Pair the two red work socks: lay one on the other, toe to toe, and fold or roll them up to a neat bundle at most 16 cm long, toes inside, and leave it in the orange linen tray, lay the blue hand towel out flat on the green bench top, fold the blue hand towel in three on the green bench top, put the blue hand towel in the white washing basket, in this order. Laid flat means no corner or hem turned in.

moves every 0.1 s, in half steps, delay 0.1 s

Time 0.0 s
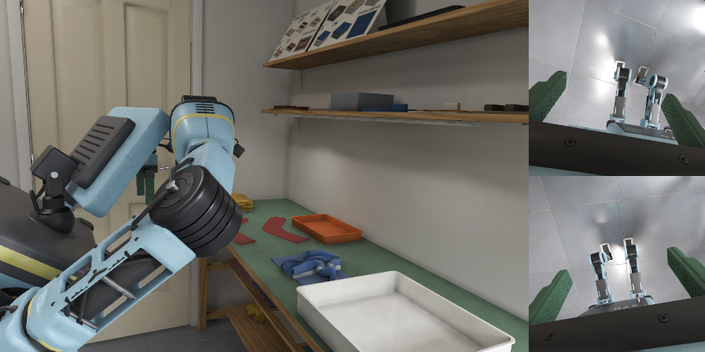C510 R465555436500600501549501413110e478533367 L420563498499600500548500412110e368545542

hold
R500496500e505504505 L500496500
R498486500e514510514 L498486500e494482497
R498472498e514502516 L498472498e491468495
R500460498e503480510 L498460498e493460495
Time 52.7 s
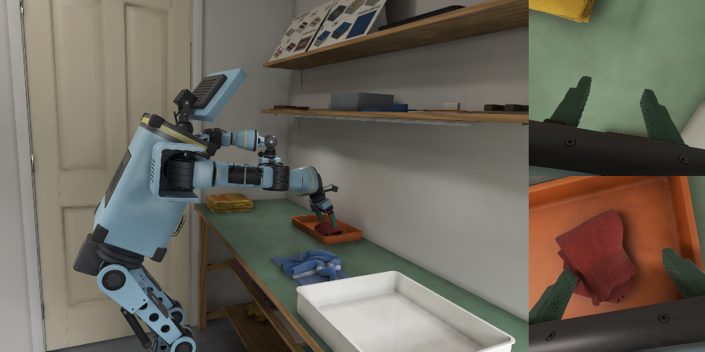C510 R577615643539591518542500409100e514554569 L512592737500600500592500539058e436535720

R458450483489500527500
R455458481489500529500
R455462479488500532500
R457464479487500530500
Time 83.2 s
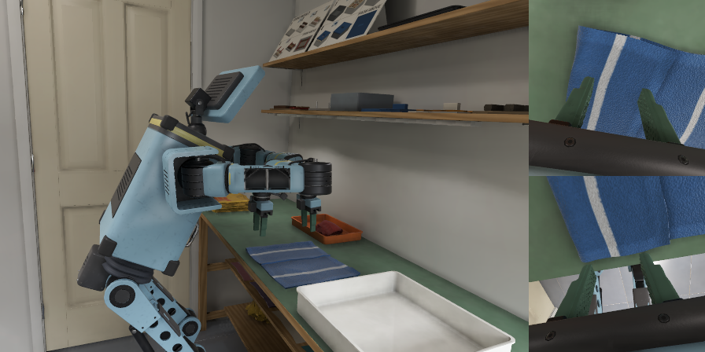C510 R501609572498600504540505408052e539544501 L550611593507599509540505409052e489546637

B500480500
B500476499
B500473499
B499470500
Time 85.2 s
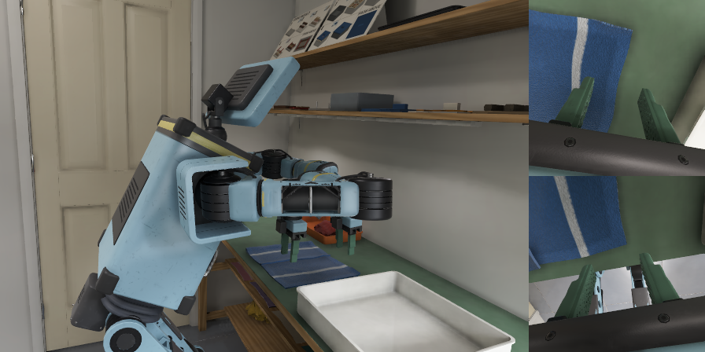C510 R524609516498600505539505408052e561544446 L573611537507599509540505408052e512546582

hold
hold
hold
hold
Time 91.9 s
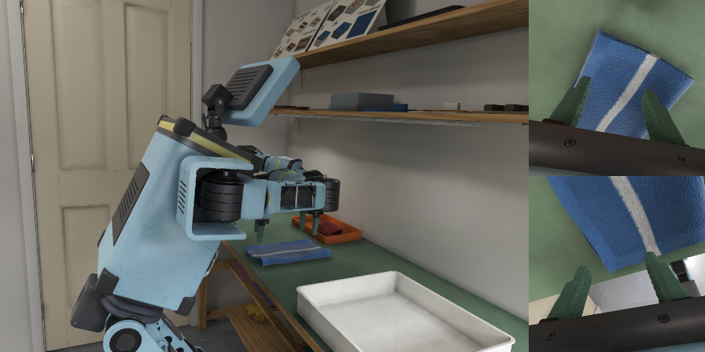C510 R499615578494598519505520402063e545555503 L551617601497600501569503427059e484547632

R493496493498558504500e498492502 L516490480503442506500
R495496493497558504500 L516492480501442506500
R495494493497558504500 L516492480500444504500
R495496491498558504500 L516492480502444504500
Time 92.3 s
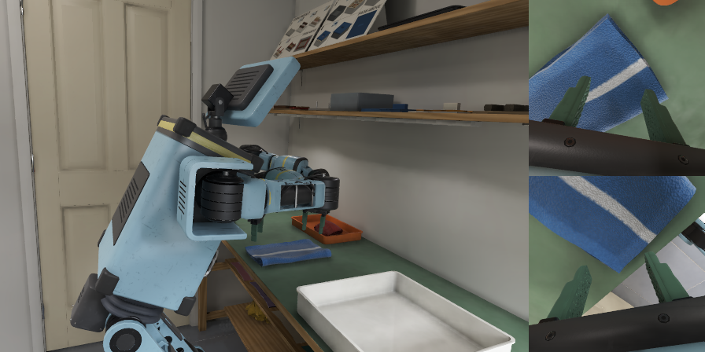C510 R498614577499598519462517409063e544554504 L554615596493600500593507464059e489546627

R495496491498558504500 L516490480503442506500
R495496491497558504500 L516492480501442506500
R495496493497558504500 L516492482501444506500
R495496493498556504500 L514492480501446506500
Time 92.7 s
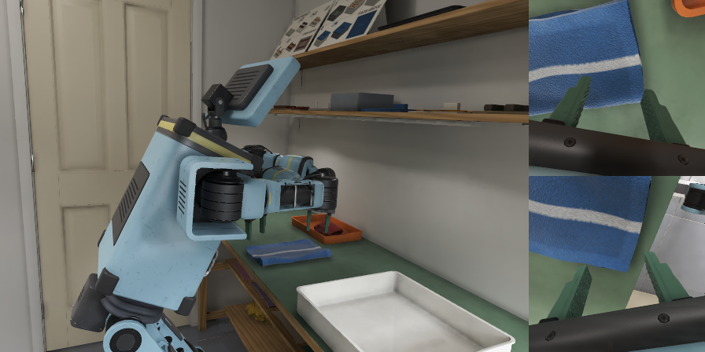C510 R496613574503599516426513434063e543555506 L558613592490599498599510507059e494546622

R495496493498546504500 L512492484502454504500
R495496495498534502500 L511494489502466502500
R498498496498522502500 L505498493500480502500
L502500496500492500500
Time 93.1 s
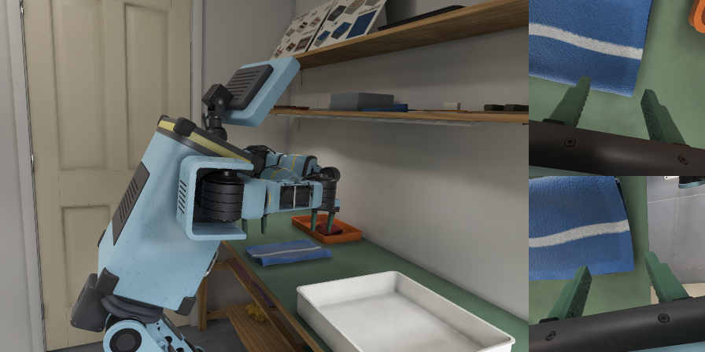C510 R495612573506599514409511460063e542555506 L560611589489599496592512537059e496546620

hold
hold
R500504500 L498504504
R502520496498500498500 L495522511
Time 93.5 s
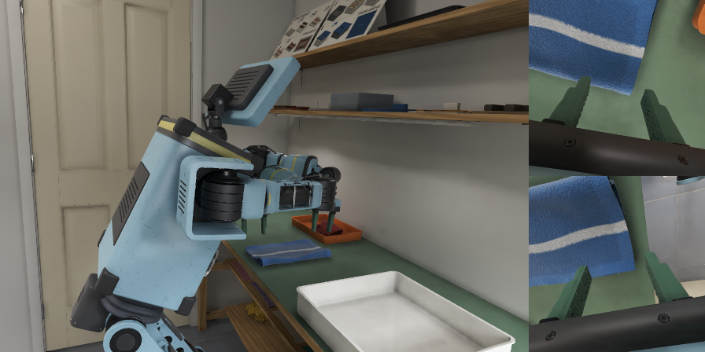C510 R495612573505599513408510462063e542555506 L560611589489599496591512539059e496546620

R505540491498500496500 L492544519
R507556489495500495500 L489562527
R507562489495500495500 L490570531
R503556492 L493564523e495526505
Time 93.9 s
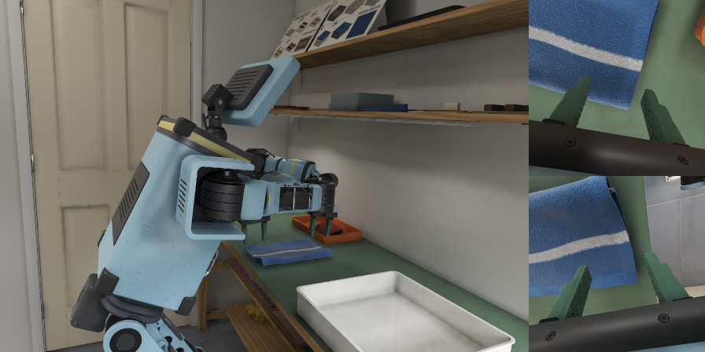C510 R497621571508599511408512462063e541560506 L558622593489599496591512539059e494552622

R501548494 L495552511
R502540496 L498542502
R502534498 L498536500
R500520502 L500520500
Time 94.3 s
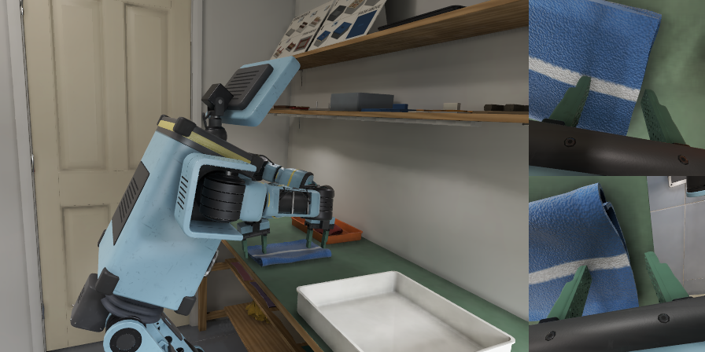C510 R497632570509599510408512462063e541565506 L557633596489599496591512539059e494557622

hold
L500506502500500500497
L500506502500500500490
hold
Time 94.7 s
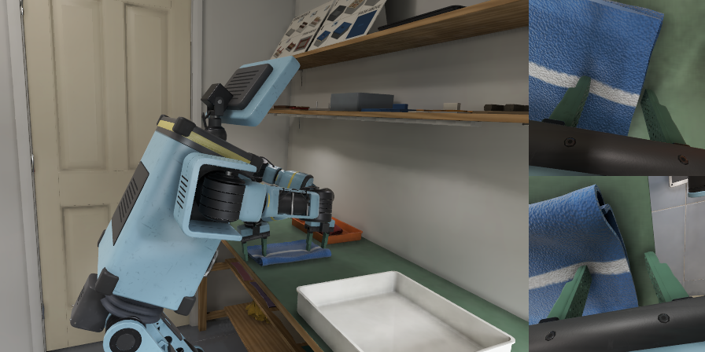C510 R497632570509599510408512462063e541565506 L557634596488599495591513538051e494557621

L502504502500498498509
hold
hold
L500506500
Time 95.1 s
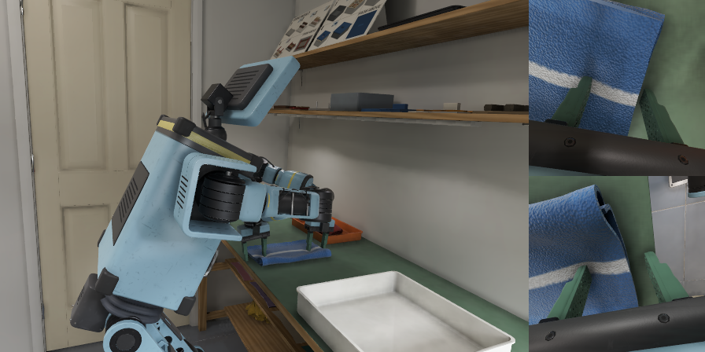C510 R497632570509599510408512462063e541565506 L558634596489599495591512539059e494557622

hold
R500506502500500500500
R509506505500500500460 L492506497500500500460
R523506509500500500460 L477506491500500500460
R530506513500500500460 L471506489500500500460
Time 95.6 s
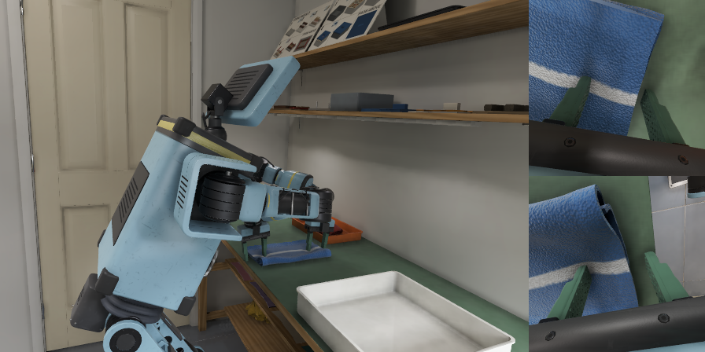C510 R498633571509599510408512462050e541565506 L556634595488599495591513539046e493557623

R526506511500500500490 L477506493500500500490
R517508508500500502490 L485508496500500500490
R513508505500500500490 L492510499500500500490
R508508503500500500490 L496508500500500500490
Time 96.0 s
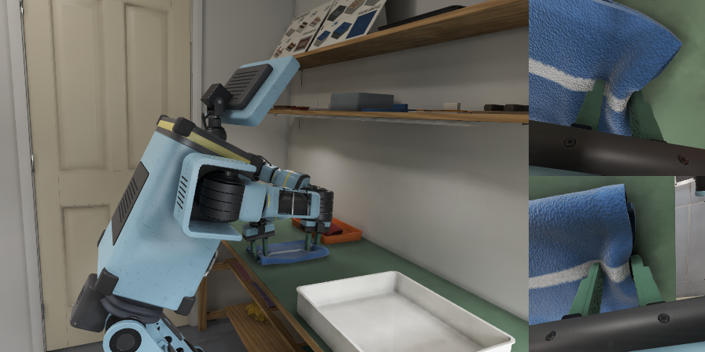C510 R503632573509599510408513462025e542564505 L552634593488599495591513539020e491556625

R502508500498500500490 L500510502502500500492
R500508500498500502490 L500510502502500500492
R498510498498500502492 L500508502500500500492
R498510498500500502493
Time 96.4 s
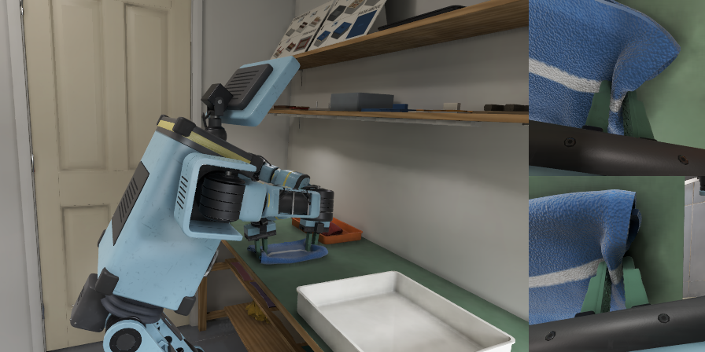C510 R503632573510599510408513462012e541564505 L552634593488599495591512539011e491556625

R498510498498500502494 L500510502500500500494
R498510498498500502494 L500510502500500500494
R498510498498500502494 L498510502500500500495
R498510498498500502494
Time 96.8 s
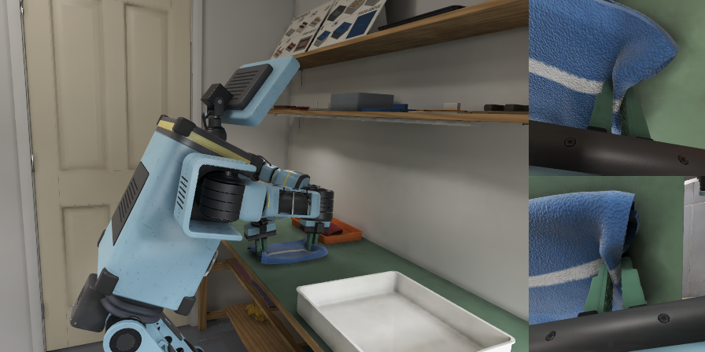C510 R503632573511599510409514462012e541564505 L552634593488599495591513539010e491556625

R498510498498500504495
hold
R498506498 L498506500
R502484500498500500500 L494484501
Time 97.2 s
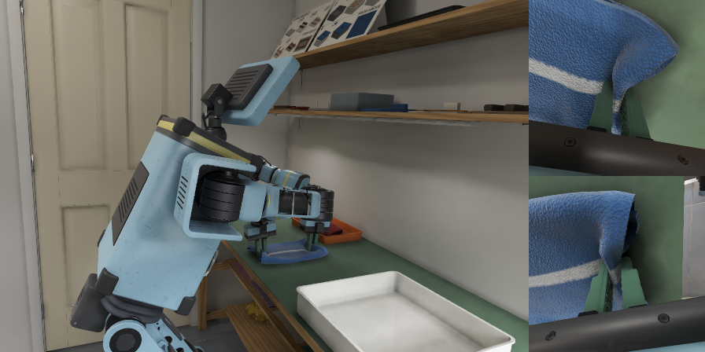C510 R503632573510599510409513461011e542564505 L552633593488599495591513539010e491556625

R506460501496502500500 L490458497
R510436503494502499500 L489436493
R514420498494500499500 L490422487
R518414484496500498500 L497414476
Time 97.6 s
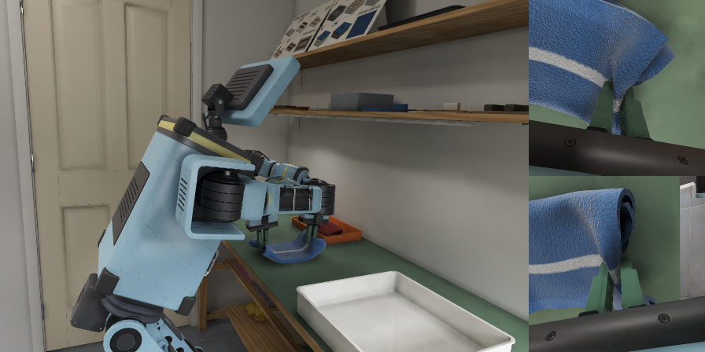C510 R505619573511599506409512461010e543557506 L550621592489599495591512539010e489549628

R522412469 L506412465e510450487
R527414456498500500500 L512414450
R531420444 L519420439
R538434431 L530434428
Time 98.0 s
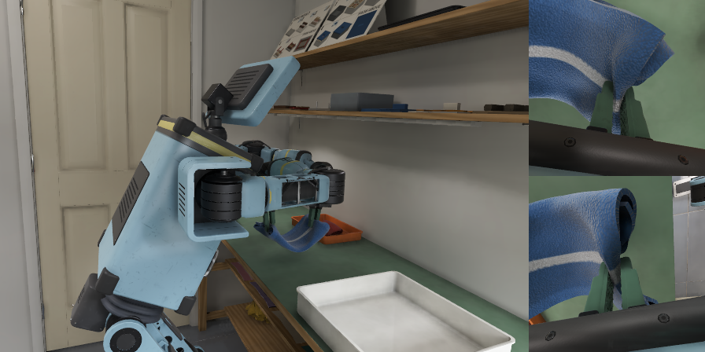C510 R511600564511599506409513461010e549546497 L553602582489599495591512539010e493540623

R545450422 L541450419
R550470415 L548472412
R554486411 L553488409
R554494411498502502500 L553496409500502500500
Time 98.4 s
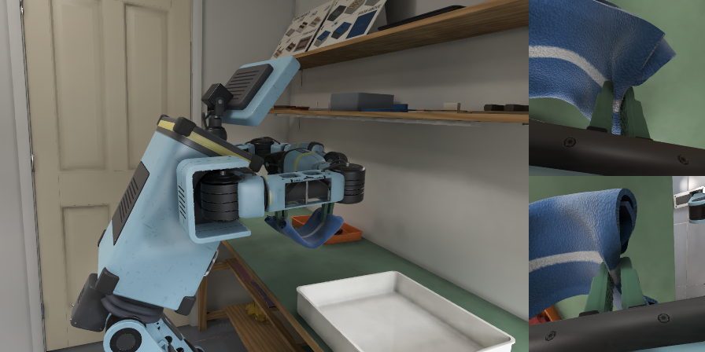C510 R523593546512599506409513461010e558543477 L563594563488599495591513539010e504537605

R552498413e522494397 L552498413
R543500426e514498412 L543498426
R532498446e506502435 L534498446
R517498472 L519500474
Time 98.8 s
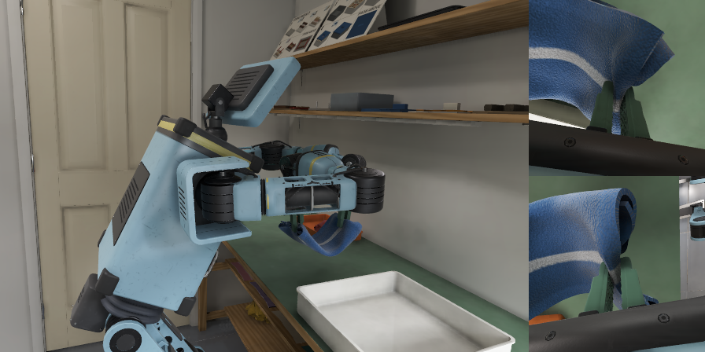C510 R532592529511599505408512461010e561543458 L573594546488599495592513538010e511539584

L505500493
hold
L500500502
hold
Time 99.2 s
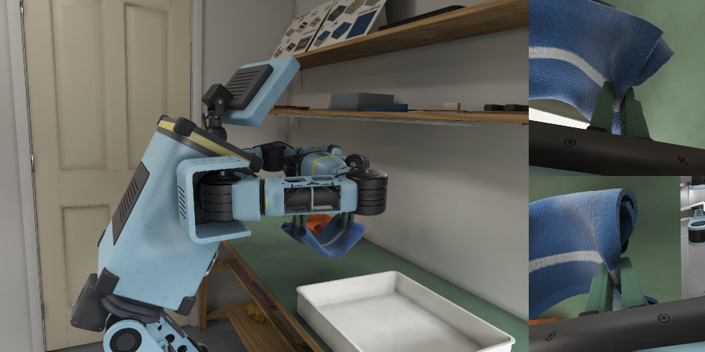C510 R533592529511599505409512461010e561543457 L574594546489599495592512538010e511539583

hold
B500498500
B500495500
B500491500
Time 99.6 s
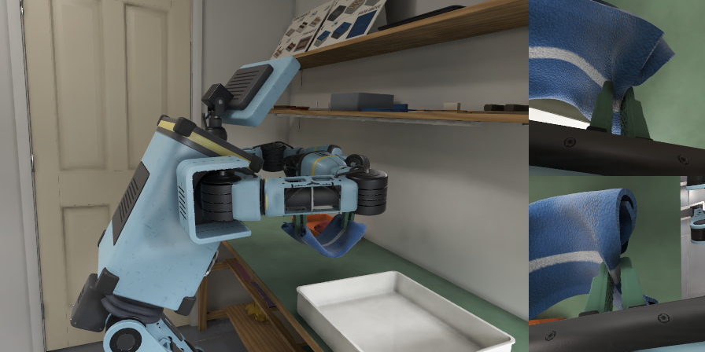C510 R533592528511599505409512461010e562543456 L574594545489599495592512538010e512539582

B499487500
B499483500
B499480500
B499478501
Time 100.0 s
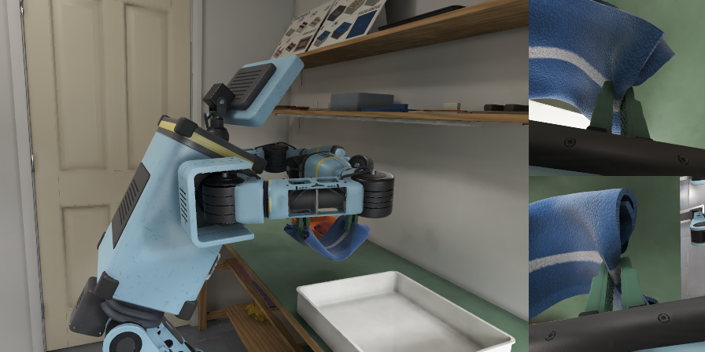C510 R536592521511599505409512461010e564543449 L577594538489599495592512538010e514539575

B499475501
B499472500
B499470500
B499468500
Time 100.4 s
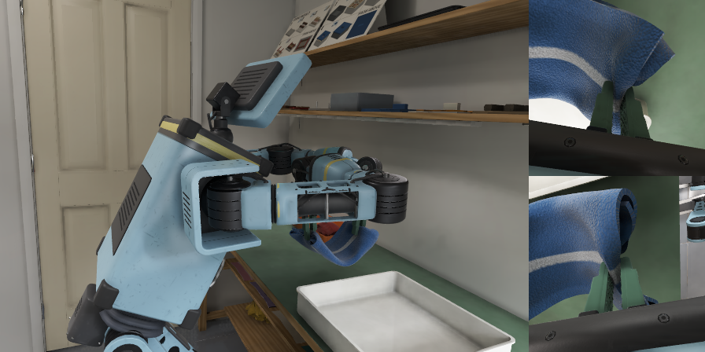C510 R540592510511599505409512461010e569543438 L581594527489599495592512538010e518539564

B499466501
B499464501
B498463500
B498462500
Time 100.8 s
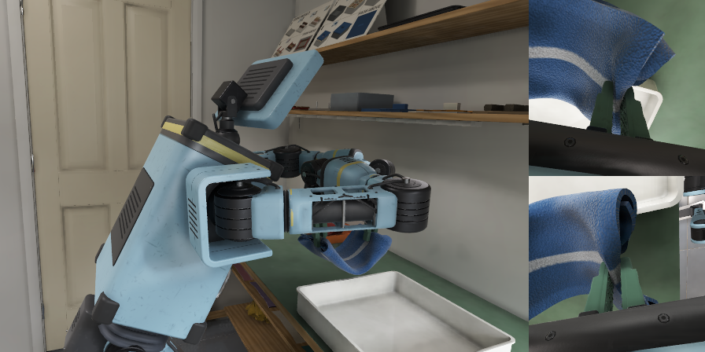C510 R546592495511599505409512461010e574543424 L587594513489599495592512538010e524539550

B498462500
B499462501
B499463501
B499463500
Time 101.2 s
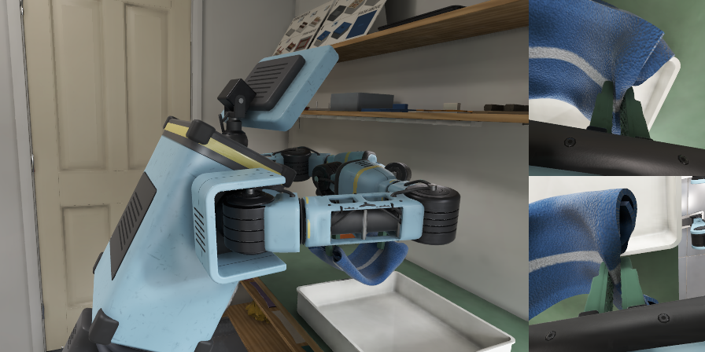C510 R552592480511599505409512461010e580543408 L592594497489599495591512539010e529539534

B498464500
B498465500
B499466501
B499468501
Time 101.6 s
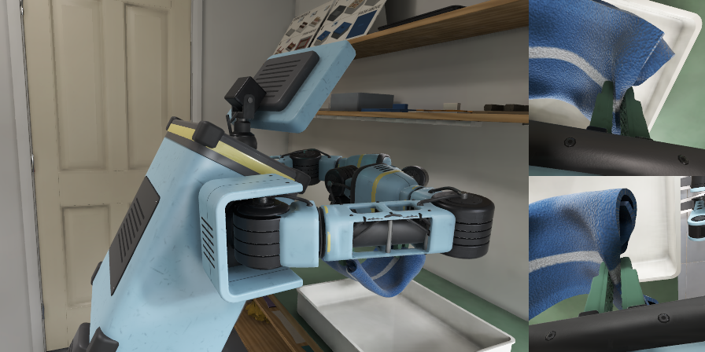C510 R557592465511599505409512461010e586543394 L598594482489599495591512539010e535539519

B499471500
B499474500
B499476500
B499479500
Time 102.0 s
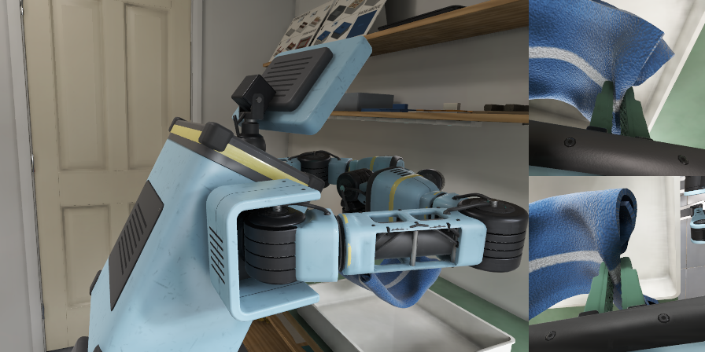C510 R561592454511599505409512461010e590543382 L602594471489599495591512539010e539539508

B499482500
B499486501
B500489501
B500492500
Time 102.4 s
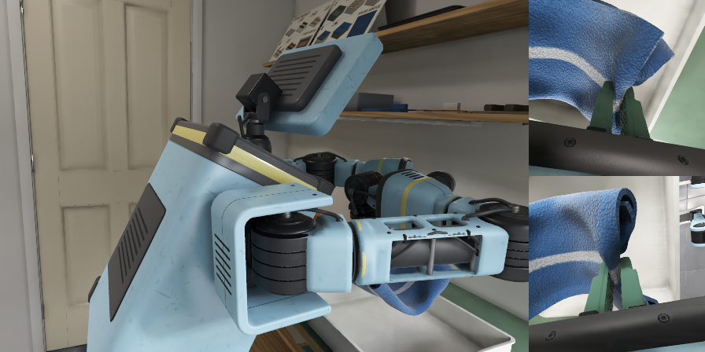C510 R564592448511599505409512461010e593543376 L604594465489599495591512539010e541539502

hold
hold
hold
hold
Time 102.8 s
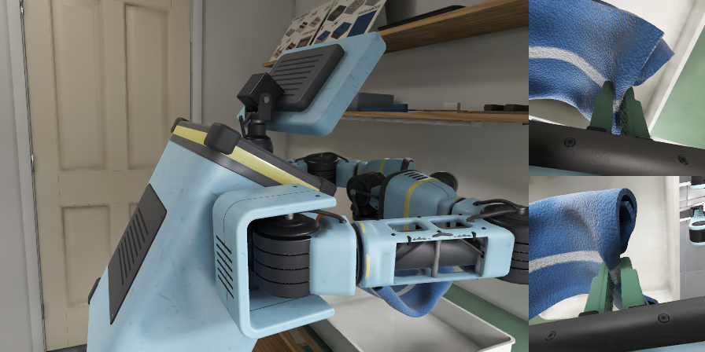C510 R564592447511599505409512461010e593543375 L605594465489599495591512539010e542539501

hold
hold
R500528500 L500528502
R500558502 L500556504
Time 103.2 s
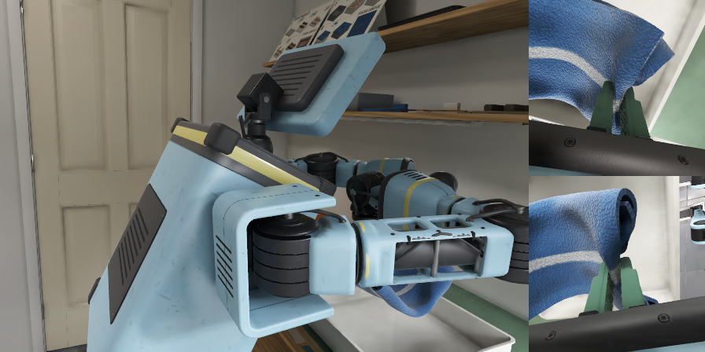C510 R564594447511599505409512461010e593544375 L605596464489599495591512539010e542540501

R502578502 L502578504
R502584504 L504582503
R500582502 L504582502
R496576500 L506576503500500498500
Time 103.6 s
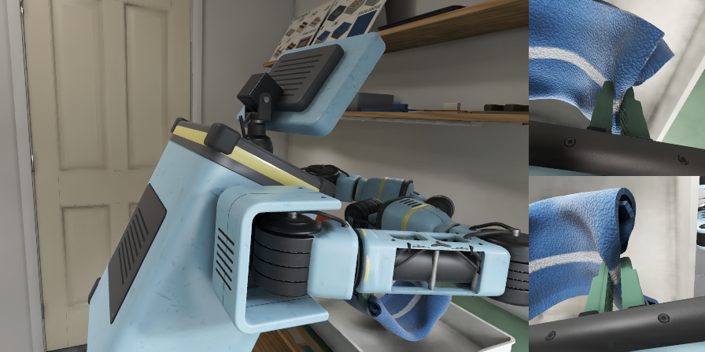C510 R564612448511599505409512461010e593555376 L605614465489599495591512539010e542550501

R492566497 L508566503500500496500
R489554495e496526502 L511554505499498494500
R487546495 L513546507501498494500
R487538495 L513540507501500494500
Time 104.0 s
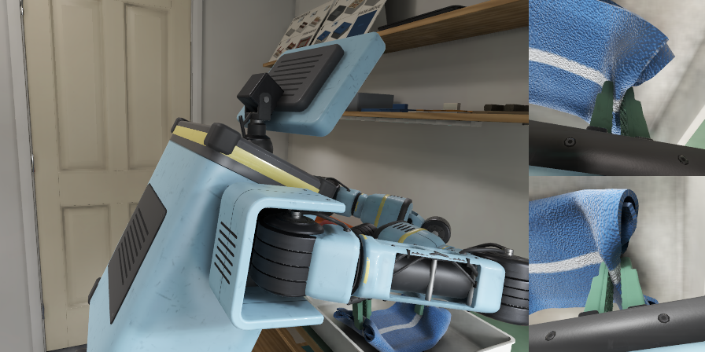C510 R562625447511599505409512461010e592562376 L608626467492600495592509539010e542557499

R491522495 L508524503
R498508498
L500500498500500498500
hold
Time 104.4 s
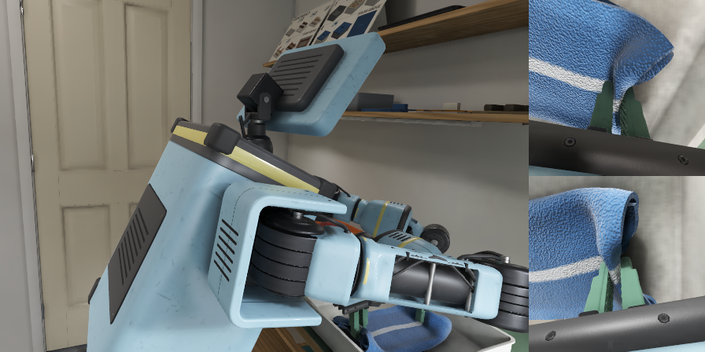C510 R561628447511599505409512461010e592564376 L609630467494600495592507539010e542559498

hold
R498496498500500500540 L502496502500500500540
R498492498500500500540 L502494502500500500540
R496490498500500500540 L502492500500500500540
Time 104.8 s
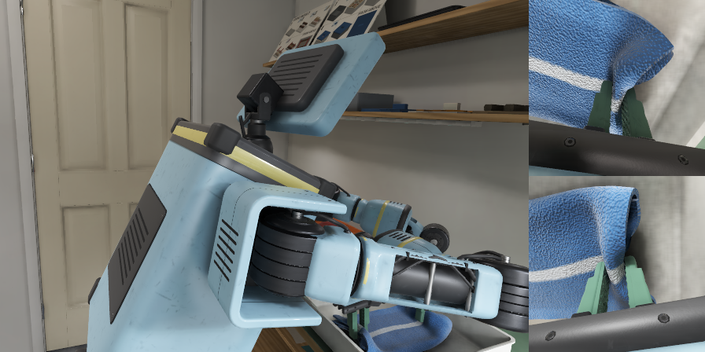C510 R561627447511599505409512461034e592563376 L609629467494600495592507539027e542559498

R496486498 L502488500500500500532
R496468498 L502470502
R498450498 L502450502
R496436500 L502436502
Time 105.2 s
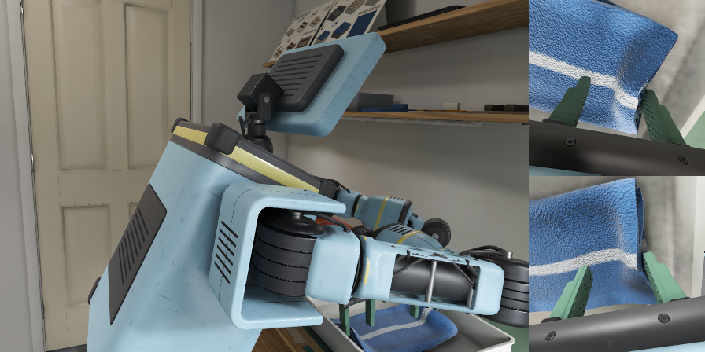C510 R560620446511599505409512461060e592560376 L609622467494600495592507539059e542555499

R496430500 L502430500
R495420511498500502500 L503418492500500496500
R495410523497500506500e501444524 L506408479499500490500
R493402539495500511500 L508400463496500482500
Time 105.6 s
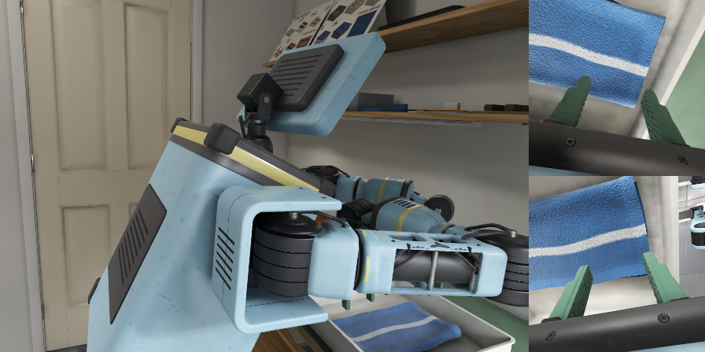C510 R559603448509600504409510461060e593550379 L610604465498600495592504539059e542545501

R492400551493500513500 L510400450495500478500
R494418547495500511500 L509416455496498480500
R496442535497500508500 L506440465498498484500
R498470518 L504470481499500492500
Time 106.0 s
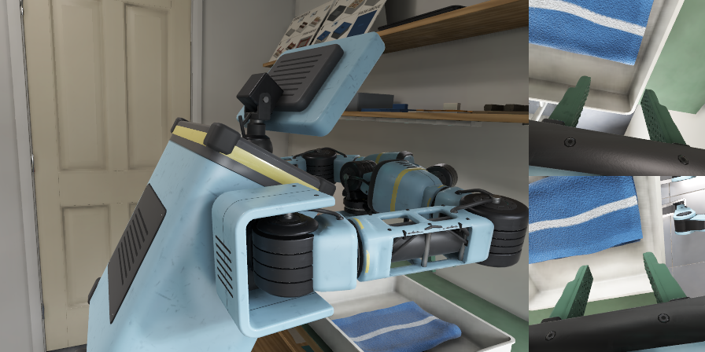C510 R557585458501600500408501460060e591540389 L612586456513599493591491540059e541535502

hold
hold
hold
R500500500
hold
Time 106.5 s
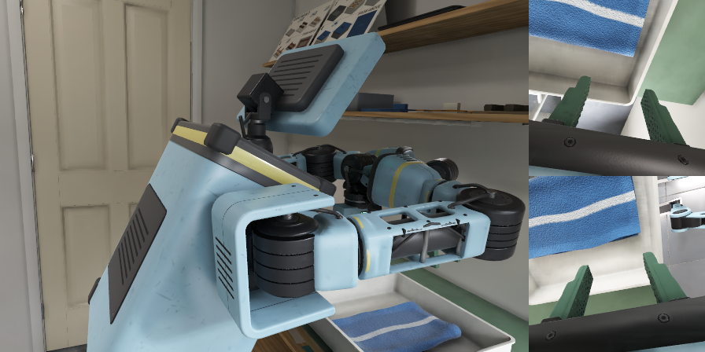C510 R557583459500600500408500460060e591540389 L613585455513599492591491539059e541534502

L500500502
hold
hold
hold
hold
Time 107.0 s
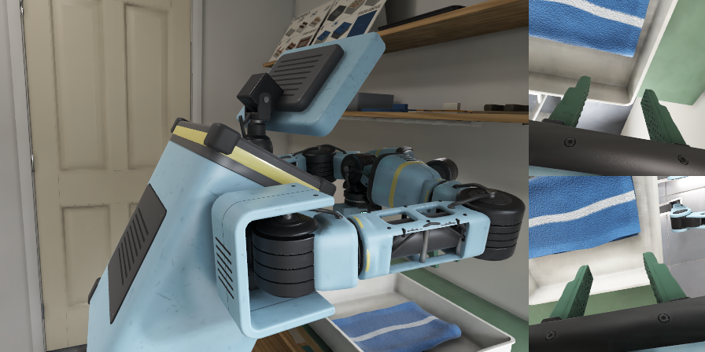C510 R557583459500600500408500460060e591540390 L613585455513599492591491540059e541534502

hold
hold
hold
hold
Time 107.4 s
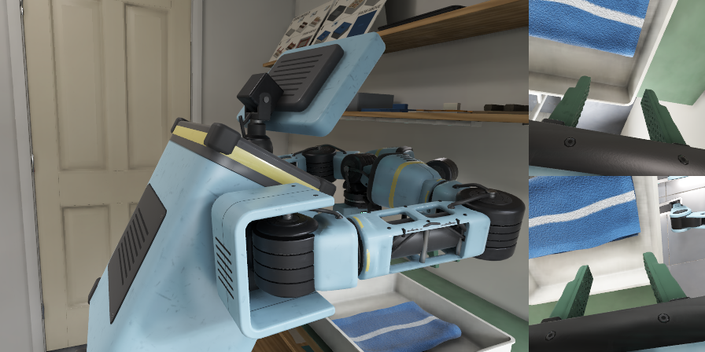C510 R557583459500600500408500460060e591540389 L613585455513599492591491540059e541534502

done
